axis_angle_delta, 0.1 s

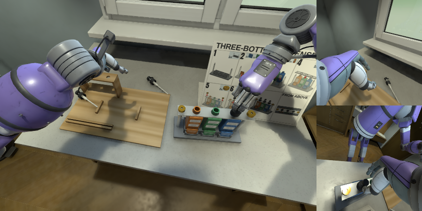R 436 -249 207, 0 1 -100, -70 71 1, 38, tips 15 20 125, 24 73 126, 7 73 125, -10 40 66. L 541 156 245, 44 -44 -78, -71 -70 0, 26, tips 15 -18 125, 15 -75 125, 6 -43 74, -10 -40 66. Base. Head 3 54. Camera 148 4 573, 58 3 -81, 5 -100 0

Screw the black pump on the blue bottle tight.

right position: 0.0 0.0 -0.1; rotation: -0.04 0.00 1.00 27.0; gripper: 3.8; thumb: 0.0 -0.1 0.0; index: 0.0 -0.1 0.0; middle: 0.0 0.0 0.0; ring: 0.0 0.0 0.0
left position: 0.0 0.0 -0.1; rotation: -0.62 0.58 -0.52 0.1; gripper: 2.7; thumb: 0.0 0.0 0.0; index: 0.0 0.1 0.0; middle: 0.0 0.0 0.0; ring: 0.0 0.0 0.0
base: 0.0 0.0 0.0
head: -0.1 -0.1
